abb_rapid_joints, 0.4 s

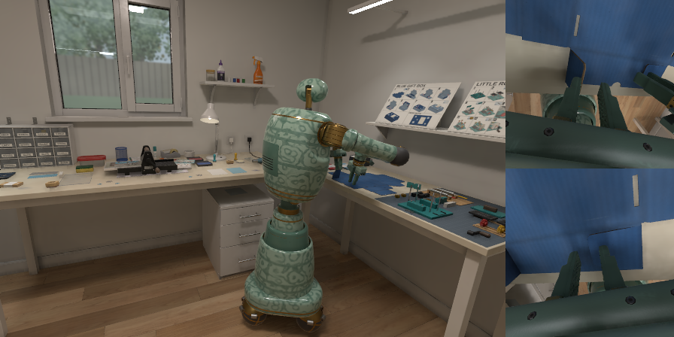R joints 81 31 -92 112 98 -86 109, 412 -48 25, 2 24 -97, -2 -97 -24, 26. L joints 86 39 -87 117 108 -89 102, 414 85 78, 0 -26 -96, -2 -96 26, 24. Torso joints 303. Base. Camera -794 -1231 501, 40 88 -26, 91 -40 4
T_ROB_R: MoveAbsJ [81.5,30.7,-92.1,112.2,97.7,-85.5,108.7], vmax, fine, tool0;
T_ROB_R: g_MoveTo 25.9;
T_ROB_L: MoveAbsJ [85.7,39.1,-87.3,117.2,108.5,-89.1,102.5], vmax, fine, tool0;
T_ROB_L: g_MoveTo 23.6;
Set_torso [302.6];
Set_base [0.0,0.0,0.0];

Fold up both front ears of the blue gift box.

T_ROB_R: MoveAbsJ [80.5,30.8,-91.8,112.0,96.9,-84.3,107.9], vmax, fine, tool0;
T_ROB_R: g_MoveTo 25.1;
T_ROB_L: MoveAbsJ [80.3,32.8,-89.1,112.7,100.3,-85.3,103.1], vmax, fine, tool0;
T_ROB_L: g_MoveTo 24.5;
Set_base [0.0,0.2,0.1];
